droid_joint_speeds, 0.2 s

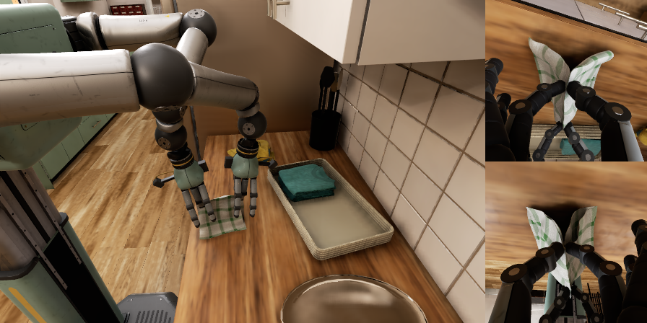R joints 90 -14 -120 56 -70 27 -120, 507 77 1006, -21 -4 -98, 21 -98 0, 0, tips 0 -11 146, 23 80 144, 0 6 147, -23 80 144. L joints 94 11 -118 120 -70 -20 118, 398 53 1009, 19 5 -98, -20 98 1, 0, tips 0 10 145, 23 -78 145, 0 -7 147, -23 -77 145. Torso joints 919. Base. Camera 524 -529 1524, 0 84 -55, 100 -3 -4

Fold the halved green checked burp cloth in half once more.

[0.10, -0.04, 0.07, 0.03, -0.08, 0.05, 0.05, 1.00, 0.000, 0.000, 0.000, 0.000, 0.000, 0.000, 0.000, 0.000, 0.000, 0.000, 0.000, 0.000, 0.14, 0.10, 0.04, 0.18, -0.04, 0.09, 0.06, 1.00, 0.000, 0.000, 0.000, 0.000, 0.000, 0.000, 0.000, 0.000, 0.000, 0.000, 0.000, 0.000, -0.005, 0.000, 0.000, 0.00]
